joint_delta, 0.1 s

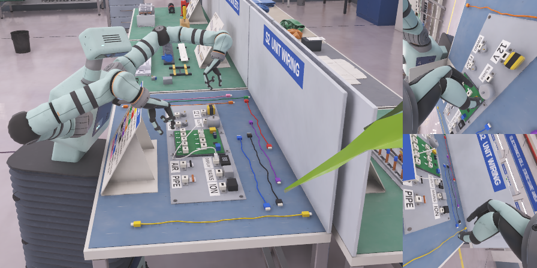R joints 106 117 -60 117 135 -70 -1, 485 -345 1074, 32 -13 -94, 68 72 14, 17, tips 13 19 104, 12 60 105, 6 36 62. L joints 137 87 -122 78 -76 118 -20, 530 371 969, 37 -28 -88, 90 33 28, 17, tips 13 -19 104, 13 -60 105, 5 -37 62. Torso joints 119. Base. Camera 821 -1626 1660, -16 89 -42, 99 17 -2

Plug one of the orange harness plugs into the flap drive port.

R499499499500498501500499t500500500i500500500m499500500 L471550475438567459536501t500500500i500500501m500500500 B500500500
